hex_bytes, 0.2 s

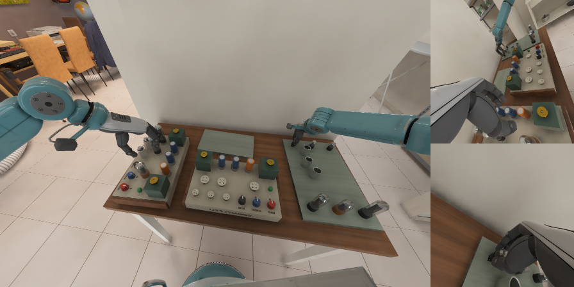R 382 495 490, 0 100 0, 40 0 92, 13, tips 15 32 124, 21 60 125, 4 60 125. L -216 336 293, -1 100 0, -85 0 -53, 45, tips 15 -17 124, 21 -77 125, 4 -77 125. Base. Head -6 47. Camera 551, 0 73 69, 100 0 0

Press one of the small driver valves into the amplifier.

8477B16F47FC7FF756FF98008008008008008008067EE80880080080080080080088B800800800800800800800800800800800800800800
